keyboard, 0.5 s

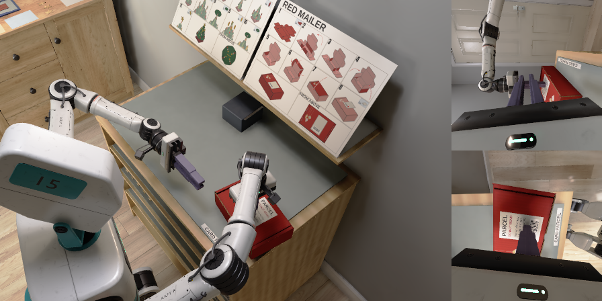R 72 1097 634, 0 100 1, -87 1 -48, 0. L -86 1006 688, 65 8 -76, -17 98 -4, 14. Base. Camera 1190, 0 78 63, 100 1 0

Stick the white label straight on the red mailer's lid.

R> a20 f7 s12
